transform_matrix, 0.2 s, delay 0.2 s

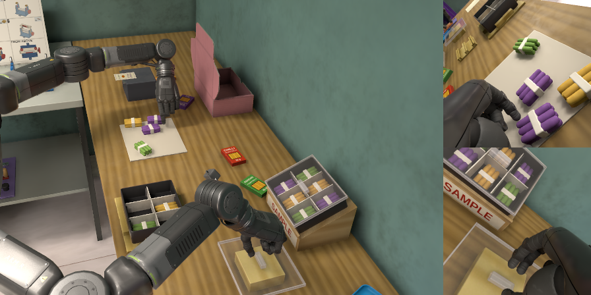R 652 -298 81, 4 0 -100, 100 4 4, 26, tips 15 26 125, 24 67 126, 7 67 125, -10 40 66, -22 39 60. L 567 390 26, 0 -2 -100, 14 99 -2, 22, tips 15 -21 124, 15 -72 125, 7 -43 74, -10 -40 66, -22 -39 59. Base. Camera 332 -930 853, 26 77 -58, 95 -29 4
right matrix: -0.036 0.999 0.037 0.652 0.999 0.036 0.001 -0.298 0.000 0.037 -0.999 0.081; gripper: 0.026; thumb: 0.015 0.026 0.125; index: 0.024 0.067 0.126; middle: 0.007 0.067 0.125; ring: -0.010 0.040 0.066; little: -0.022 0.039 0.060
left matrix: -0.990 0.140 -0.003 0.567 0.140 0.990 -0.023 0.390 0.000 -0.024 -1.000 0.026; gripper: 0.022; thumb: 0.015 -0.021 0.124; index: 0.015 -0.072 0.125; middle: 0.007 -0.043 0.074; ring: -0.010 -0.040 0.066; little: -0.022 -0.039 0.059
base: 0.000 0.000 0.000

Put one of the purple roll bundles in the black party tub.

right matrix: -0.036 0.999 0.037 0.652 0.999 0.036 0.003 -0.298 0.001 0.037 -0.999 0.081; index: 0.023 0.067 0.125
left matrix: -0.990 0.140 -0.002 0.567 0.140 0.990 -0.024 0.390 -0.001 -0.024 -1.000 0.026; gripper: 0.013; thumb: 0.015 -0.027 0.123; index: 0.015 -0.066 0.124; middle: 0.007 -0.043 0.072; ring: -0.010 -0.041 0.064; little: -0.021 -0.039 0.059
